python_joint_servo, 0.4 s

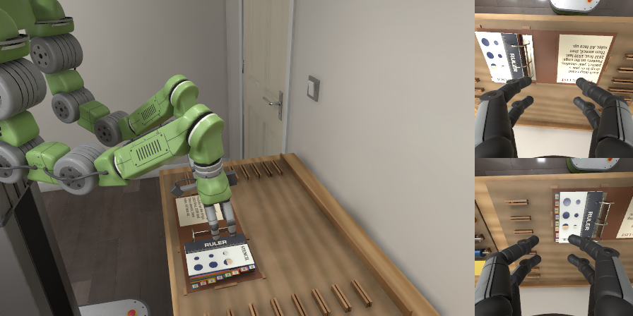R joints 22 -12 84 47 64 -148 -53, 505 -352 209, 13 1 -99, -6 100 1, 45, tips 19 -31 146, 18 31 147, -18 31 147, -18 -30 147. L joints -36 8 51 68 106 160 58, 486 -86 202, 15 -5 -99, -6 100 -6, 70, tips 18 43 147, 18 -43 147, -18 -43 147, -18 43 147. Torso joints 799. Base. Camera 427 -989 719, 16 87 -46, 98 -19 -1
right.servo_j([0.380, -0.204, 1.462, 0.822, 1.110, -2.578, -0.932])
right.gripper.move(0.045)
right.move_thumb(0.019, -0.031, 0.146)
right.move_index(0.018, 0.031, 0.147)
right.move_middle(-0.018, 0.031, 0.147)
right.move_ring(-0.018, -0.030, 0.147)
left.servo_j([-0.637, 0.138, 0.883, 1.179, 1.857, 2.788, 1.015])
left.gripper.move(0.070)
left.move_thumb(0.018, 0.043, 0.147)
left.move_index(0.018, -0.043, 0.147)
left.move_middle(-0.018, -0.043, 0.147)
left.move_ring(-0.018, 0.043, 0.147)
torso.move(0.799)
base.move(0.000, 0.000, 0.000)

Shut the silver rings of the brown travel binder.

right.servo_j([0.377, -0.187, 1.416, 0.872, 1.125, -2.600, -0.911])
right.move_index(0.018, 0.030, 0.147)
right.move_middle(-0.018, 0.031, 0.146)
right.move_ring(-0.018, -0.031, 0.147)
left.servo_j([-0.644, 0.081, 1.026, 1.087, 1.744, 2.842, 0.932])
